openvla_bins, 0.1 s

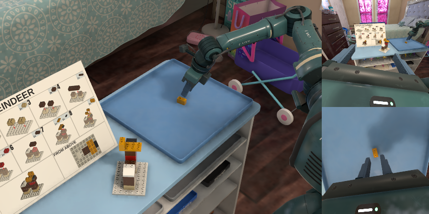R 93 -59 1566, -30 61 73, 51 -54 67, 28. L 114 300 843, -61 -46 64, 77 -18 61, 110. Base. Camera 1039, 2 -76 -65

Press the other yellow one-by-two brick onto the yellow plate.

128 128 128 128 128 128 66 128 128 128 128 128 128 255 128 128 128
